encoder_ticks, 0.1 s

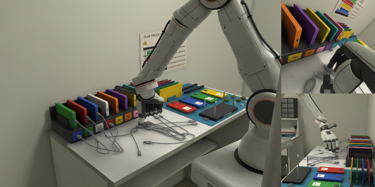R joints -20 24 122 -88 44 125, 617 69 34, 15 1 -99, 65 -76 9, 11, tips 24 44 154, 25 91 157, 9 62 105, -14 57 94, -30 56 85. Torso joints 518. Base. Camera -317 684 572, 79 -51 -34, -55 -84 -2
1820,2321,3435,1051,2544,3474,11,24,44,154,25,91,157,9,62,105,-14,57,94,-30,56,85,518,0,0,2048

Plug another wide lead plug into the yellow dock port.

1839,2329,3438,1016,2470,3470,8,24,45,154,25,89,157,9,62,106,-15,57,94,-30,56,86,518,0,0,2048
